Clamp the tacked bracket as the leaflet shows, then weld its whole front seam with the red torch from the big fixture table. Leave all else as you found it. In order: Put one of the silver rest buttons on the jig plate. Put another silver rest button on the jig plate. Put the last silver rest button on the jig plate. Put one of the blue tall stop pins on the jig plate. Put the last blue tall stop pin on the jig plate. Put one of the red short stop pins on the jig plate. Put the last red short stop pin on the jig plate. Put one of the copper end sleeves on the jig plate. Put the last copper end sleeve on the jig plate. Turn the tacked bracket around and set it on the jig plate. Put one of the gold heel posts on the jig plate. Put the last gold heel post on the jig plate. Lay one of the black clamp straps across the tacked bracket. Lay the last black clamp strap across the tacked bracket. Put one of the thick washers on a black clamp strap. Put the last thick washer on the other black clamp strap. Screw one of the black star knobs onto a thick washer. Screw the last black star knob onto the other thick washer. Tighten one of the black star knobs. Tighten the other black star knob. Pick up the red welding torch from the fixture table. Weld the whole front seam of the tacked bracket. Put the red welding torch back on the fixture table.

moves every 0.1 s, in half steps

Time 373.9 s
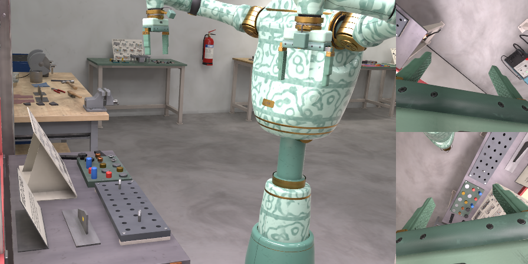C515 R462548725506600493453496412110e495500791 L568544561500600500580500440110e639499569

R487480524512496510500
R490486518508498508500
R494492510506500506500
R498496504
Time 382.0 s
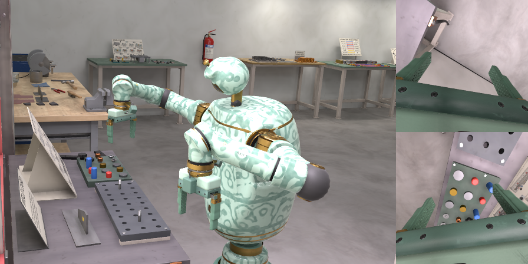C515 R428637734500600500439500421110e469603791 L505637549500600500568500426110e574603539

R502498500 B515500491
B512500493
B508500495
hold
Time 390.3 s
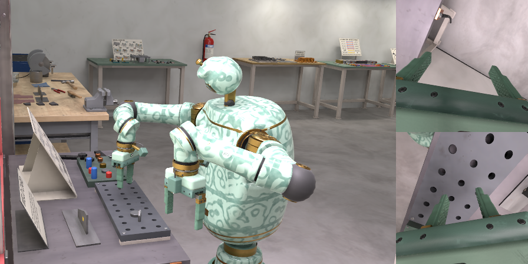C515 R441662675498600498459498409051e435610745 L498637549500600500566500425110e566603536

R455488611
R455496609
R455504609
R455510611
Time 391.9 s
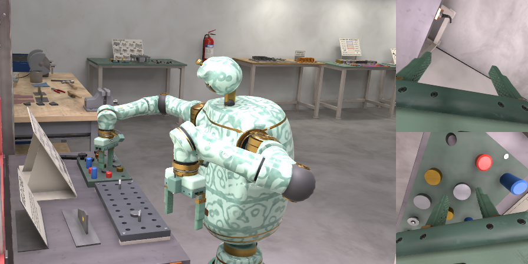C515 R411671747499600499459498409051e468609792 L498637549500600500566500425110e566603536

hold
hold
R502510500502500500500
R502520498
R500524498
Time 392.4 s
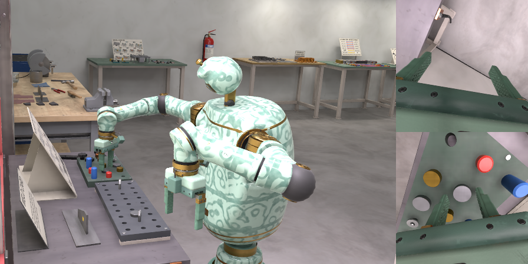C515 R411673746499600500459499409051e468609792 L498637549500600500566500425110e566603536

R500522500
hold
R502504500
hold
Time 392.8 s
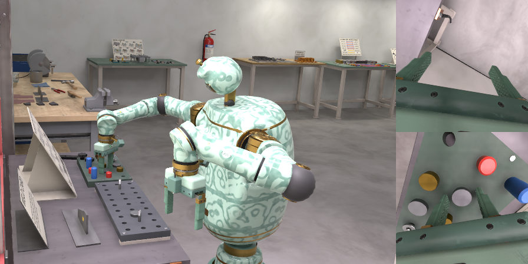C515 R411677746499600500459499409051e468610792 L498637549500600500566500425110e566603536

R500500500500500500460
R500498500500500500460
R500498500500500500460
R500500500500500500490
R500488500500500500490
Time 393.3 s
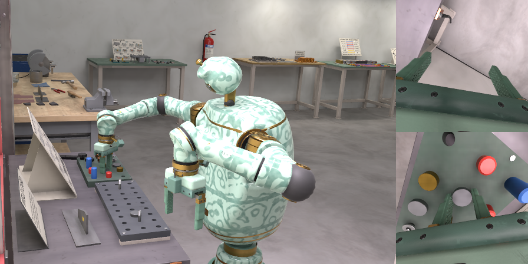C515 R411677746499600500459500409035e467610792 L498637549500600500566500425110e566603536

R502466500500500500490
R506444488
R515430468
R526436439
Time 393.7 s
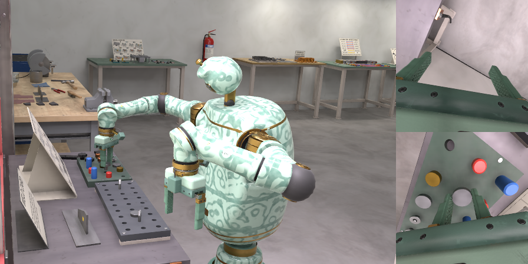C515 R413666743499600500459499409035e468608792 L498637549500600500566500425110e566603536

R536452415
R541468403
R543478399
R545482397e449492453
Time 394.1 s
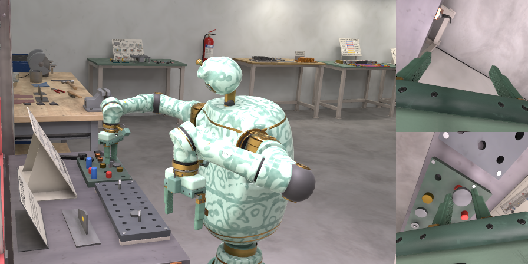C515 R421659724498600500459500409035e459607785 L498637549500600500566500425110e566603536

R545484397e447490447
R543482399
R545484397
R545490397
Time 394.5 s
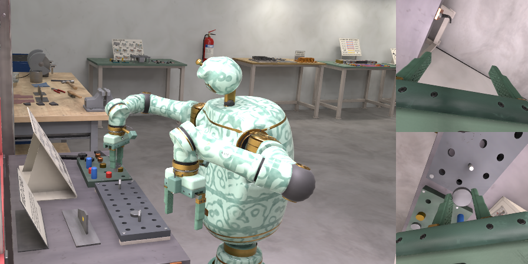C515 R430655702499600500459500409035e447606772 L498637549500600500566500425110e565603536

R545502397
R543516399
R543528399
R541534403
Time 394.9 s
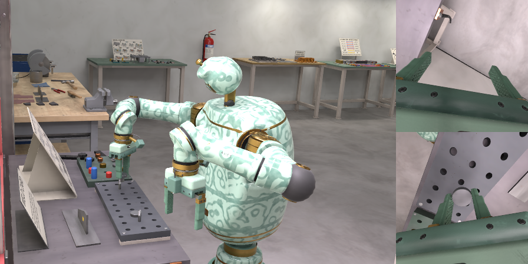C515 R439658680499600500459500409035e437608752 L498637549500600500566500425110e565603536

R543536403498498498500
R538534413
R530530433498500500500
R519520459
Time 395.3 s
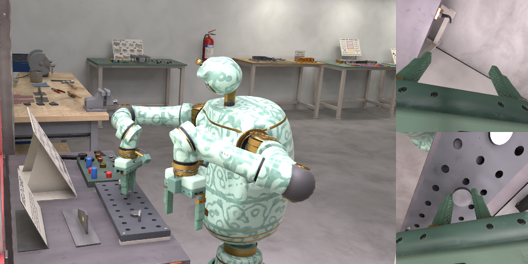C515 R447665662500600500460500408035e433613733 L498637549500600500566500425110e565603536

R510510482
hold
hold
hold
hold
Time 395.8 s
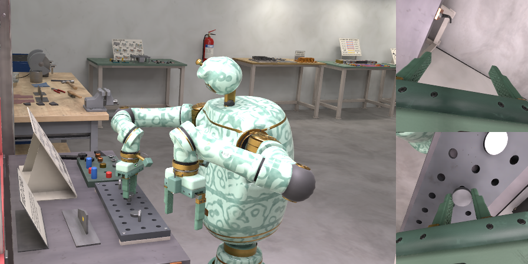C515 R448667659500600499460499408035e433614731 L498637549500600500566500425110e566603536

R500504500
R498510500
R500516500
R502520502
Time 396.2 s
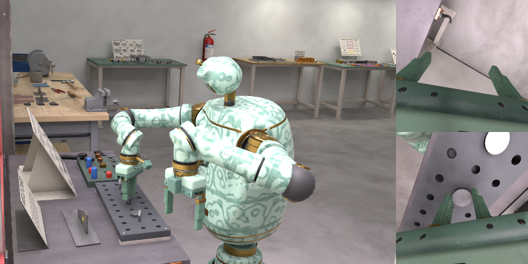C515 R448670659500600499460499408035e433615731 L498637549500600500566500425110e566603536

R502526502
R500530500
R500520500
hold
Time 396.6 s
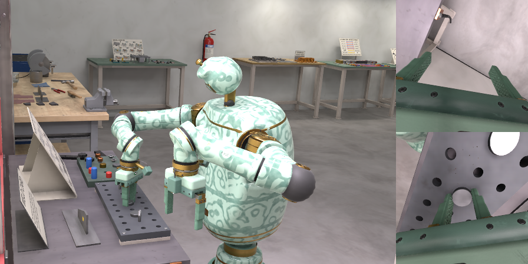C515 R448675659500600499460499408035e433618731 L498637549500600500566500425110e566603536

hold
R500500500500500500513
hold
hold
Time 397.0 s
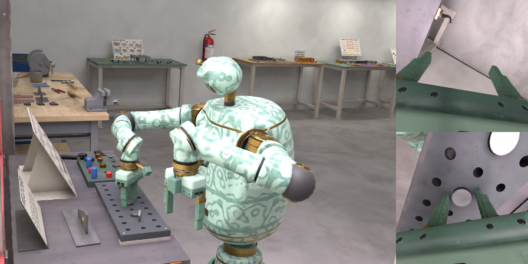C515 R448675659500600499460499408048e433618731 L498637549500600500566500425110e566603536

hold
R502494502
R500472506e498492506
R496450516
R485450554500500500503
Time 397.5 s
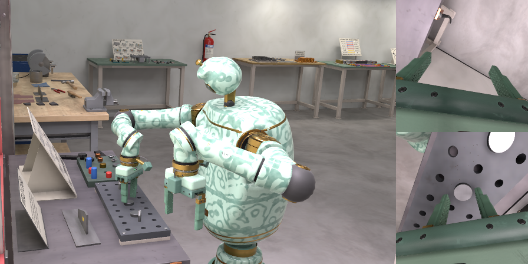C515 R447669661500600499460499408048e433616733 L498637549500600500566500425110e565603536

R474462593
R471474613
R469478619
R469480617
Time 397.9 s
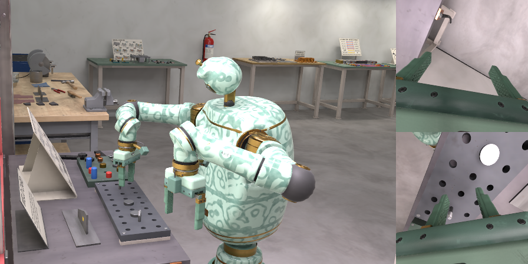C515 R441663683499600499460498408051e438611756 L498637549500600500566500425110e565603536

R469482617
R471492619
R469500621
R469508619
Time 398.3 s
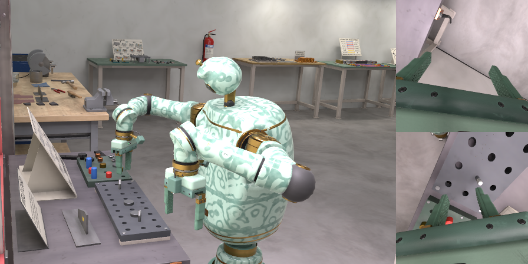C515 R435661708499600499460499408051e453608779 L498637549500600500566500425110e566603536

R469514619
R469518619
R469518619
R467518619
